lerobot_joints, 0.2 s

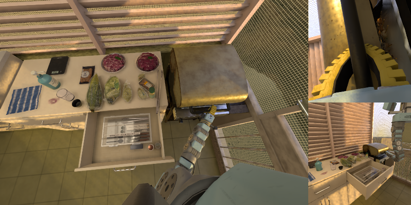R joints 87 -6 11 26 32 1 -100, 95 -519 895, 13 -99 2, 1 -2 -100, 0. Torso joints 454. Base. Camera 258 -42 1618, 24 -27 -93, -75 -67 0
{"j1.pos": 87.5, "j2.pos": -5.8, "j3.pos": 11.3, "j4.pos": 26.3, "j5.pos": 31.7, "j6.pos": 1.4, "j7.pos": -100.1, "grip.pos": 0, "t1.pos": 454.2, "forward.pos": 0.0, "left.pos": 0.0, "turn_left.pos": 0.0}

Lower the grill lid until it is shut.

{"j1.pos": 88.8, "j2.pos": -5.8, "j3.pos": 11.0, "j4.pos": 26.5, "j5.pos": 31.1, "j6.pos": 0.8, "j7.pos": -100.7, "grip.pos": 0, "t1.pos": 454.7, "forward.pos": 0.0, "left.pos": 0.1, "turn_left.pos": 0.0}
